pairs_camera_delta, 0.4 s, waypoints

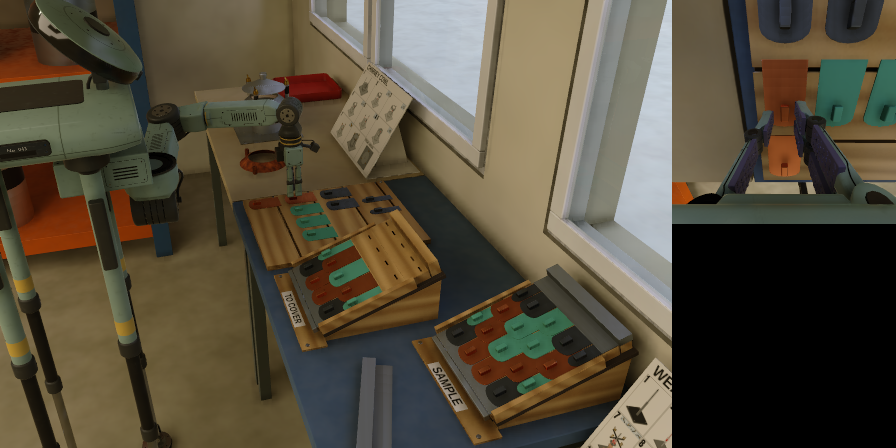R -131 -109 1980, 0 86 50, 28 48 -83, 26. Base. Camera 942, 0 -86 -50

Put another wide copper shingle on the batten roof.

position x=+0 y=+16 z=+9
